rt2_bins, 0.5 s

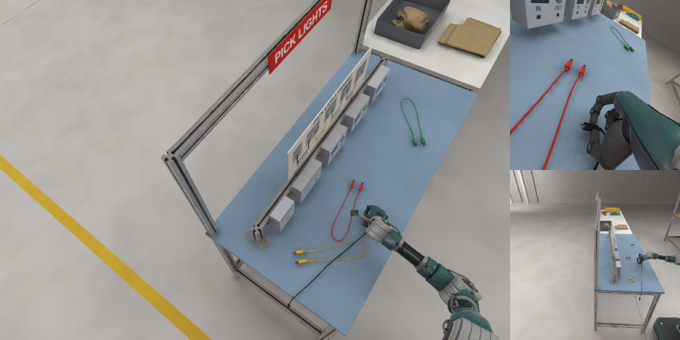R 414 -535 865, 21 2 -98, 2 -100 -1, 0, tips 16 35 107, 25 54 108, 6 45 63, -10 43 56, -22 42 50. Base. Camera 406 111 2252, 35 -37 -86, -82 -56 -9

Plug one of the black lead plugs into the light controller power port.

0 128 128 116 128 128 128 255 128 125 130 129 129 129 128 128 128 128 128 128 128 128 128 128 128 128
